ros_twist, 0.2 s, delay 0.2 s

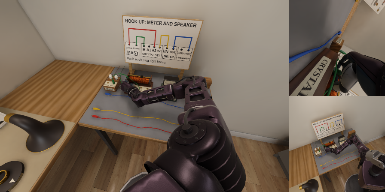R 559 -378 59, 59 -77 -26, 80 60 5, 12, tips 12 22 90, 15 54 92, 6 37 54, -8 36 48, -18 35 43. Base. Head -46 49. Camera 105 -59 557, 46 -47 -75, -72 -70 0

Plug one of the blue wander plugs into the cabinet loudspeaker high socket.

twist: {linear: {x: -0.004, y: 0.007, z: 0.005}, angular: {x: 0.00, y: 0.00, z: 0.00}}
gripper: {position: 0.014}
thumb: {thumb_x: 0.000, thumb_y: 0.000, thumb_z: 0.000}
index: {index_x: 0.000, index_y: 0.000, index_z: 0.000}
middle: {middle_x: 0.000, middle_y: 0.002, middle_z: 0.007}
ring: {ring_x: 0.000, ring_y: 0.000, ring_z: 0.007}
little: {little_x: -0.001, little_y: 0.000, little_z: 0.017}
cmd_vel: {linear: {x: 0.000, y: 0.000}, angular: {z: 0.00}}
head: {pan: 0.00, tilt: 0.00}
